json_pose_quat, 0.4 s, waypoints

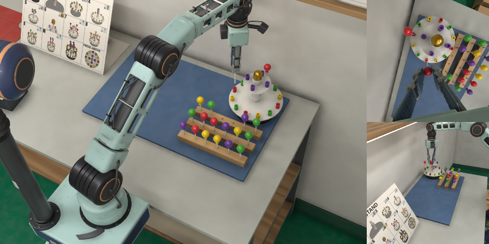R 649 -106 202, -1 0 -100, -82 -57 1, 24. Base. Camera -441 -613 1421, 51 35 -78, 50 -87 -6
{"arm": {"position": [0.649, -0.106, 0.202], "rotation": [0.002, 0.885, -0.466, -0.005], "gripper": 0.024}, "base": [0.000, 0.000, 0.000]}

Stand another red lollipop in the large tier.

{"arm": {"position": [0.656, -0.103, 0.179], "rotation": [-0.001, 0.885, -0.465, -0.002], "gripper": 0.020}}
